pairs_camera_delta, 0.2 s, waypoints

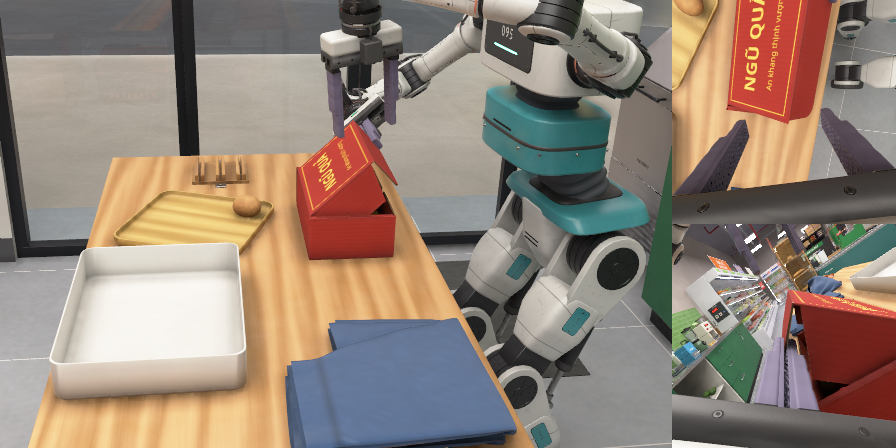R 76 -159 1685, 13 41 -90, -75 64 18, 2. L 50 -175 1455, 5 85 53, 91 -27 33, 88. Base. Camera 691, 3 -91 -41

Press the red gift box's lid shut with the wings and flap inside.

R: position x=+0 y=+0 z=+0 rotation rx=+0.0 ry=+0.3 rz=+0.5 grip=-2 | L: position x=-12 y=+1 z=+32 rotation rx=-1.3 ry=+8.7 rz=+0.1 grip=+6 | base forward=+0 left=+0 turn_left=+0.0
